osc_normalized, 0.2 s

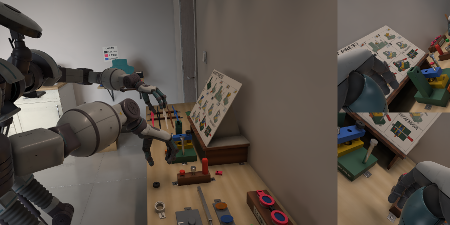R 647 -229 101, 0 0 -100, 98 20 0, 48, tips 21 24 153, 34 92 155, 9 93 155. L 671 220 178, 36 -34 -87, -64 59 -49, 54, tips 22 -21 153, 34 -95 155, 9 -95 154. Base. Camera 627 -1089 580, 7 95 -31, 99 -10 -6

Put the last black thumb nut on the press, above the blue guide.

[-0.084, -0.132, -0.128, -0.007, -0.008, 0.069, 0.20, 0.000, 0.000, 0.000, 0.000, 0.000, 0.000, 0.000, 0.000, 0.000, 0.000, 0.000, 0.000, 0.000, 0.000, 0.000, 0.10, 0.000, 0.000, 0.000, 0.000, 0.000, 0.000, 0.000, 0.000, 0.000, 0.000, 0.000, 0.000]
